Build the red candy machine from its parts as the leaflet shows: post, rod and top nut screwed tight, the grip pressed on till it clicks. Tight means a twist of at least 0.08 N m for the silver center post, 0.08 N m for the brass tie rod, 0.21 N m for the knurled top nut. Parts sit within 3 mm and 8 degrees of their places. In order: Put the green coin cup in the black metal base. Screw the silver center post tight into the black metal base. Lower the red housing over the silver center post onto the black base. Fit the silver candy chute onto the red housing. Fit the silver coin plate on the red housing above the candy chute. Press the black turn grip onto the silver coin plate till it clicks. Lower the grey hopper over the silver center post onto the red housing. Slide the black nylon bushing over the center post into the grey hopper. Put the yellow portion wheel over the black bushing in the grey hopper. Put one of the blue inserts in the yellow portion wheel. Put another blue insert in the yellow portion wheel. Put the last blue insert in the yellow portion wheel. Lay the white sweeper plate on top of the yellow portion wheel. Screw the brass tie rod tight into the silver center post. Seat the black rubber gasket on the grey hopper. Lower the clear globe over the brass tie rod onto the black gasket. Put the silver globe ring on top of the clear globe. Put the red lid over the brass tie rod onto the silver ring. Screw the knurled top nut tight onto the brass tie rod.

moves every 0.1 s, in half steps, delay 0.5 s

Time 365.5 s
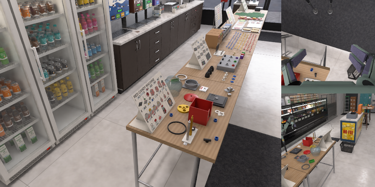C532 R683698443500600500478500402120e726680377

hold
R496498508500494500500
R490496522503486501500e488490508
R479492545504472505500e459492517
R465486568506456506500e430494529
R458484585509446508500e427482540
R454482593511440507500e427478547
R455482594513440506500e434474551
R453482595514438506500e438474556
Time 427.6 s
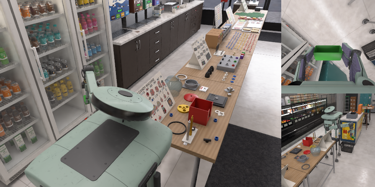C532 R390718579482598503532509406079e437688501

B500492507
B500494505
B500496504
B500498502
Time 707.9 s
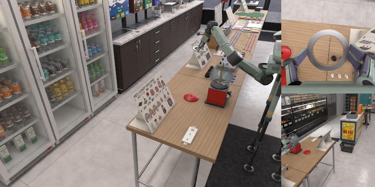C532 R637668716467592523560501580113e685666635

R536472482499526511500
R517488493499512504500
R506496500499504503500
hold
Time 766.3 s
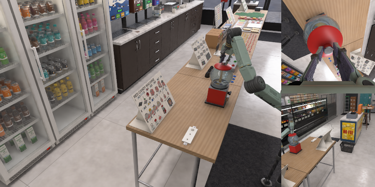C532 R650661607501595531465472589029e671667529

R500502500502608537500e499504496
R500502500500608538500e497502499
R501504497499608536500e498502501
R501506497497606537500e500502500
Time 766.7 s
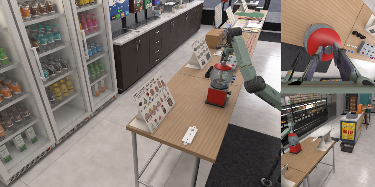C532 R650661607500595532543471585029e671667528

R499506498499608536500e500502500
R499504498498608539500e500500500
R500504500500608540500e499502496
R500504500500608540500e499500496
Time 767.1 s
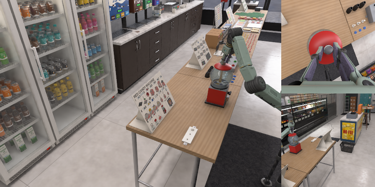C532 R650660607500594533595490529028e671667527

R500504500500610538500e497502499
R500502500500588532500
R502502499499546517500
hold
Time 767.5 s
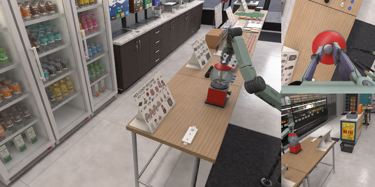C532 R650660607500595533592513463028e671668528

hold
R502502499501504502513
hold
hold
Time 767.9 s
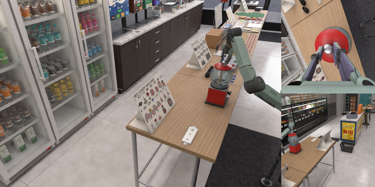C532 R649661607500595532555527421029e670668528

hold
hold
hold
R501492497e509488495
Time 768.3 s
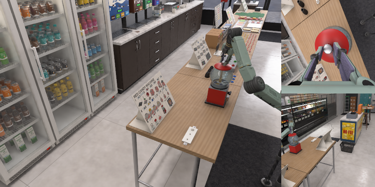C532 R650661607500595532553527419040e670668528

R504484492e516482491
R517478482503500501500e517482480
R531476471503500503528
R552482460504500507500
R568490451504500507500
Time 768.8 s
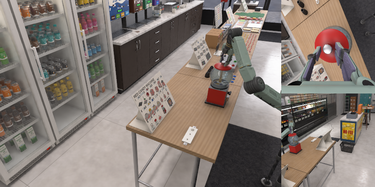C532 R650661606500595532552527419042e671667528

R575494446504500507500
R578496448506500506500
R578498449506500506500
R571498452504500505500
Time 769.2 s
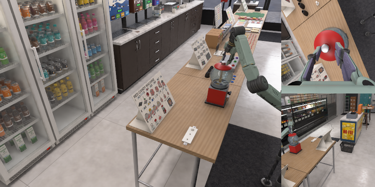C532 R654656602498594534552530420043e674665521

R555498461501500504500
R534498476501500502500
R518500490
R505500496
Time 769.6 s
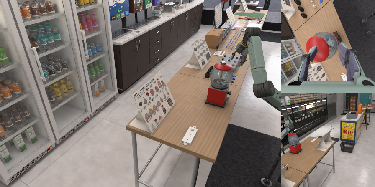C532 R672655590491592538550537422070e678667507

hold
hold
hold
hold
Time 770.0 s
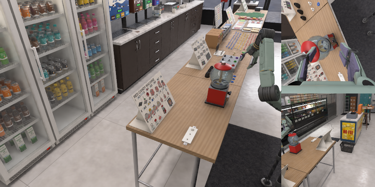C532 R681655585489591540549540422070e680668502

hold
hold
hold
hold
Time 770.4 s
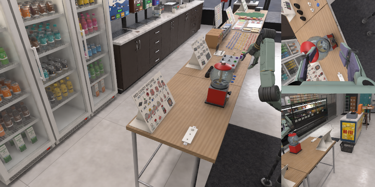C532 R681655585489591539549539422070e680668502

hold
hold
hold
hold
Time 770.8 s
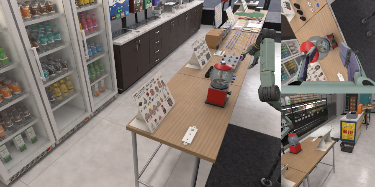C532 R681655585489591539549539422070e680668502

hold
hold
hold
hold
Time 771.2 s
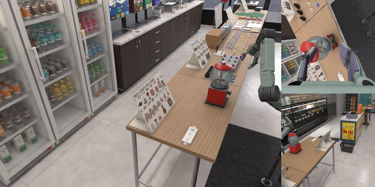C532 R681655585489591539549539422070e680668502

done
